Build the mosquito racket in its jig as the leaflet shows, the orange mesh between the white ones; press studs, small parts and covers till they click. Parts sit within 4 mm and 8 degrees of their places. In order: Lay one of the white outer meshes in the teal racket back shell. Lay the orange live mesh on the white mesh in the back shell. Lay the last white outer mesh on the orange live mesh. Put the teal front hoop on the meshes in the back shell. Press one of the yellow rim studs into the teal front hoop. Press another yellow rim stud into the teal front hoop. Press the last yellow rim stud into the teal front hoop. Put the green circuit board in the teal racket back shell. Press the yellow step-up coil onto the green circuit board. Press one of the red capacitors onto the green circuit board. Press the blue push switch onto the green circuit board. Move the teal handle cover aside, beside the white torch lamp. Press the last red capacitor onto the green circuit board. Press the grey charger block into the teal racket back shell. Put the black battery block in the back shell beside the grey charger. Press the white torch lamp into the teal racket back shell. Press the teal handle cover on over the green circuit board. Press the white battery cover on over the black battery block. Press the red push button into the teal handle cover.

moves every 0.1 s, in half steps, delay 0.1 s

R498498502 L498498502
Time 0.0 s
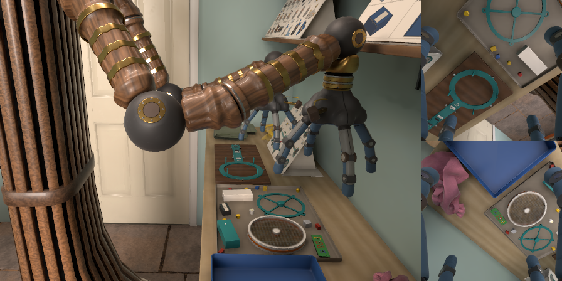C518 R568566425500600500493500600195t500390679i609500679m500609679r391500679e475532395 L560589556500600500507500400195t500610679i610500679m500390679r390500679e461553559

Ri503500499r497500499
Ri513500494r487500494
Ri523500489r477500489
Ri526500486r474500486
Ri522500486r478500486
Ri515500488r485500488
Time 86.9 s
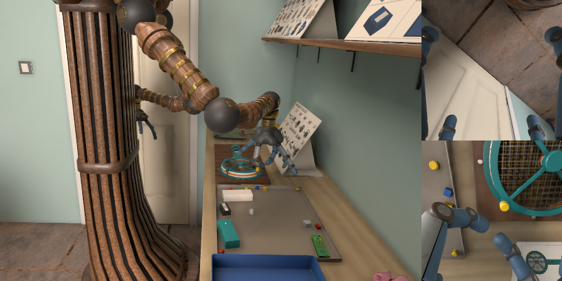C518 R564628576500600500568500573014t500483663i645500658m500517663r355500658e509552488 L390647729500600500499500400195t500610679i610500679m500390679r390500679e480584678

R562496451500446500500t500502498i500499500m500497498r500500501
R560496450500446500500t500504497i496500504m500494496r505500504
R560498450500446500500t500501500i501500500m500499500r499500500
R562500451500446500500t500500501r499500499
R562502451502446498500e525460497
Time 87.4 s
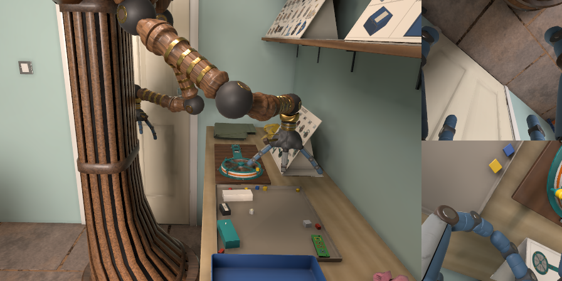C518 R581628563499600499522501598003t500489662i645500658m500511661r356500659e517539483 L390647728500600500499500400195t500610679i610500679m500390679r390500679e479584678

R555512456502446498500
R547530461500446498500
R529542475500458498500
R514540487500478498500
R500528498498492498500
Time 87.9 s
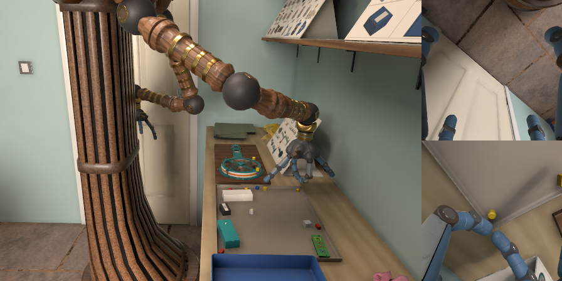C518 R594636553499600500476499597005t500488663i645500659m500512663r354500657e522533484 L390647728500600500499500400195t500610679i610500679m500390679r390500679e479584678

hold
hold
hold
hold
R496512500t500505500m500495500
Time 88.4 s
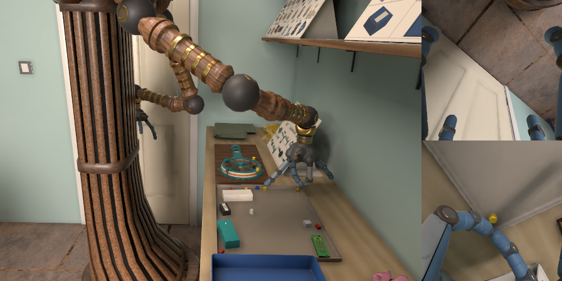C518 R594638553500600500475500597005t500488663i645500659m500512663r354500657e522534486 L390647728500600500499500400195t500610679i610500679m500390679r390500679e479584678

R496524502
R496524502t500505500m500495500
R498516500t500501500i501500499m500498499r501500501
R498510498t500501499i499500500m500498498r503500502
R496506500r504500503
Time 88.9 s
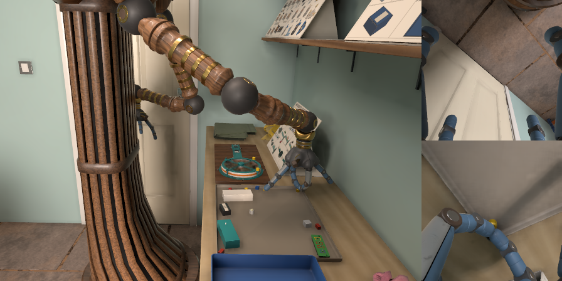C518 R594644554500600499475501597000t500492663i644500659m500509663r355500658e521537487 L390647728500600500499500400195t500610679i610500679m500390679r390500679e479584678

R494504497m500498499r503500503e502498500
R491504493i503500498
R487502486r502500502
R484502482
R484502482
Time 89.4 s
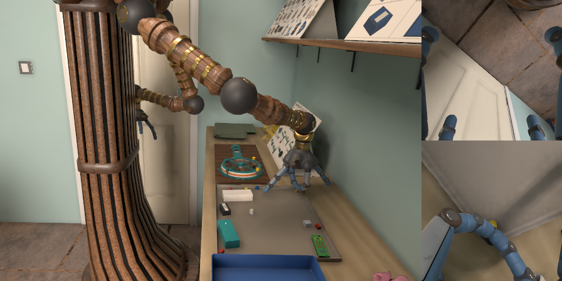C518 R592644552500600499475501597000t500492662i642500661m500508662r359500661e521537486 L390647729500600500499500400195t500610679i610500679m500390679r390500679e479584678

R482502482i499500500
R482502480i499500501
R482502480i498500502
R482504482
R484502482i500500499
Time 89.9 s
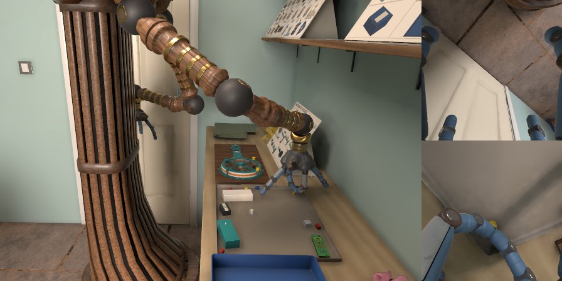C518 R588644547501600500475501597000t500492662i642500661m500508662r360500662e517537481 L390647728500600500499500400195t500610679i610500679m500390679r390500679e479584678

R489498489
R494494495i502500498
R498488500500504502500t500498500i505500496m500501500r499500499
R498482500500510500500t500492500i509500492m500507500r496500497
R498480500500512500500t500489500i508500493m500511500r495500496
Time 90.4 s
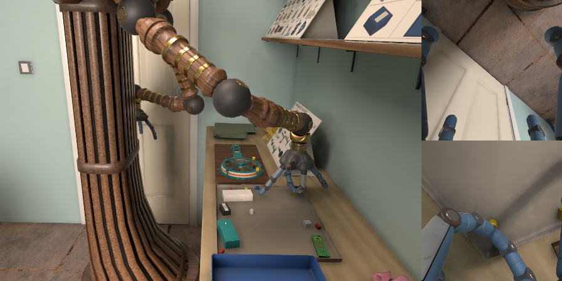C518 R587642545500600500477500597000t500491663i640500663m500509663r359500662e515537478 L390647728500600500499500400195t500610679i610500679m500390679r390500679e479584678

R498482500500512500500i504500496m500510500r496500496
Ri503500497
R498496500i501500499r498500498
Rr495500496
Rr495500496
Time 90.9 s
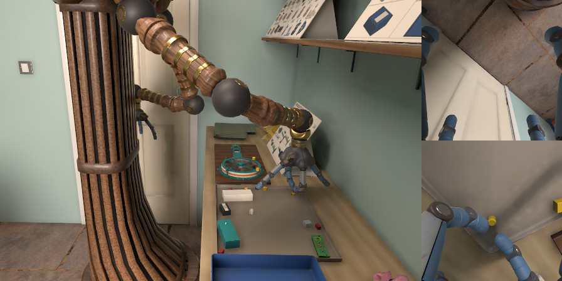C518 R586640545500600500484500599019t500481663i646500657m500520663r358500661e515537477 L390647728500600500499500400195t500610679i610500679m500390679r390500679e479584678

R498500498
R498512498e504500504
R496524498
R496524500
R496518500
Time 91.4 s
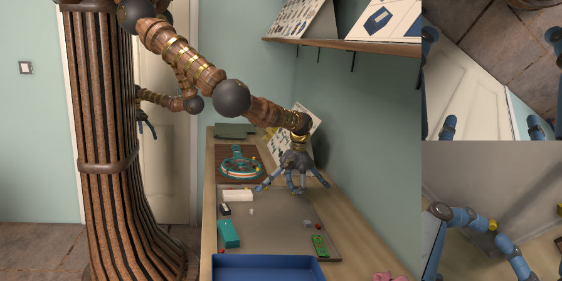C518 R586643545500600500483500599020t500481663i646500657m500520663r355500659e515537478 L390647728500600500499500400195t500610679i610500679m500390679r390500679e479584678

hold
hold
Rt500503500m500497500r499500499
Rt500505500m500495500
Rt500505500m500495500
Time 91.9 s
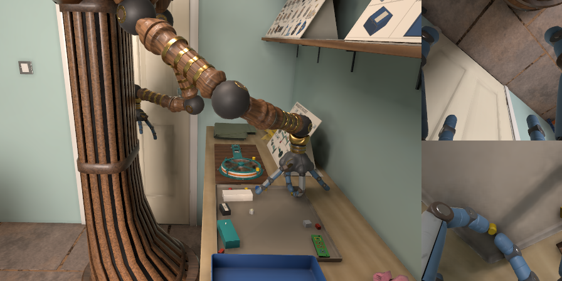C518 R586645545500600500483500599017t500482663i646500657m500519663r355500659e514538479 L390647728500600500499500400195t500610679i610500679m500390679r390500679e479584678

Rt500505500m500495500
Rt500505500m500495500
Rt500503500m500498500
Rt500502498i498500502m500496497r499500499
R498502502t500502496i494500505m500495495r503500502
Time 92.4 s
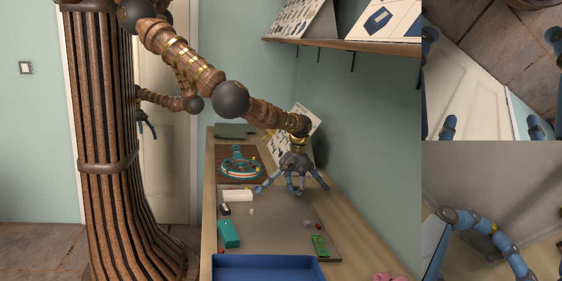C518 R586645545500600500483500599008t500487664i646500657m500515664r356500659e514538478 L390647728500600500499500400195t500610679i610500679m500390679r390500679e479584678

Rt500502497i493500506r505500504
Ri493500506m500496497r505500504
R498498500i492500506r502500502
R498494500
R498490498
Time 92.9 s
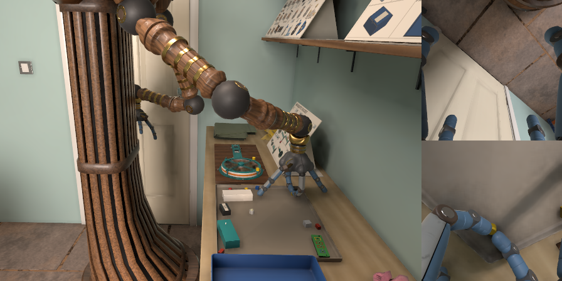C518 R586645545500600500483500599008t500486663i636500666m500514663r365500667e514538479 L390647728500600500499500400195t500610679i610500679m500390679r390500679e479584678

R498486498i496500503r501500500
R498482500i495500503r501500500
R498474500r502500501
R498470500i498500501r505500503
R500480500i497500501r507500504
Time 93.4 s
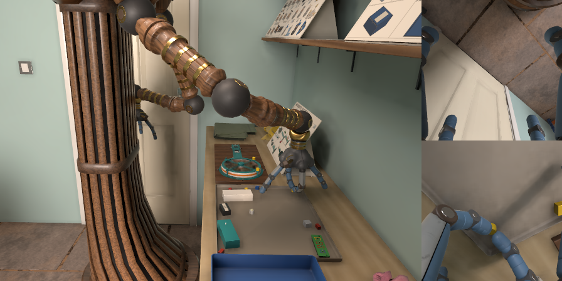C518 R586640545500600500483500599008t500486663i629500670m500514663r366500667e514537477 L390647728500600500499500400195t500610679i610500679m500390679r390500679e479584678

hold
hold
hold
R496472500
R491444505e506474485
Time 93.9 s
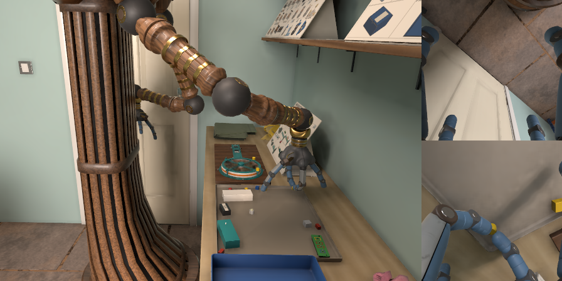C518 R586638545500600500483500599008t500486663i626500671m500514663r373500671e515536477 L390647728500600500499500400195t500610679i610500679m500390679r390500679e479584678

R475436525e508474487
R454446549e506486497
R440468564e505500509
R433488573e506512519
R431500577e507520525
